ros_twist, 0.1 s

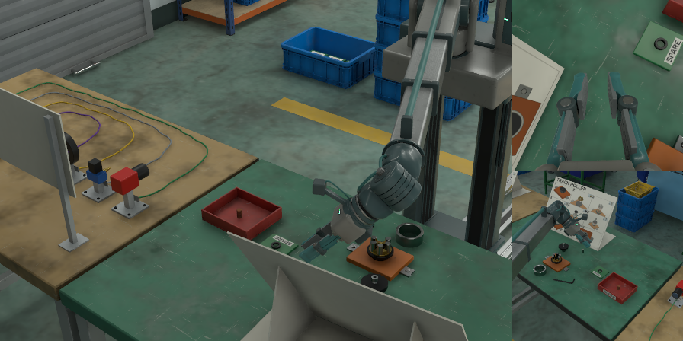R 959 224 89, 35 -61 -71, -87 -50 0, 22. Base. Camera 1977 998 1077, -63 -56 -53, -64 76 -4

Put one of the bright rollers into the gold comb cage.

twist: {linear: {x: 0.008, y: 0.038, z: -0.095}, angular: {x: 0.00, y: 0.00, z: 0.00}}
gripper: {position: 0.022}
cmd_vel: {linear: {x: 0.000, y: 0.000}, angular: {z: 0.00}}
